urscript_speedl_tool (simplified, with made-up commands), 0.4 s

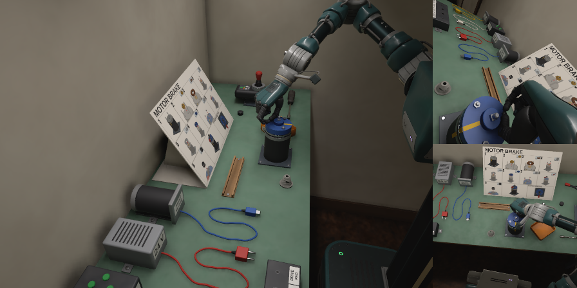R 149 542 845, -6 100 -3, -85 -7 -52, 0, tips 16 36 106, 19 56 108, 7 45 63, -10 43 57, -22 42 52. Base. Camera 682, -2 59 80, 100 4 0

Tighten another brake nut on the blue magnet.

speedl(in_tool([-0.001, 0.000, -0.005, 0.00, -0.01, 0.08]), a=5)
rq_move(249)
set_thumb([-0.009, -0.044, 0.022])
set_index([-0.007, 0.042, 0.024])
set_middle([0.000, 0.000, 0.000])
set_ring([-0.001, 0.001, -0.001])
set_little([0.000, 0.000, 0.000])
set_base([0.000, 0.000, 0.000])
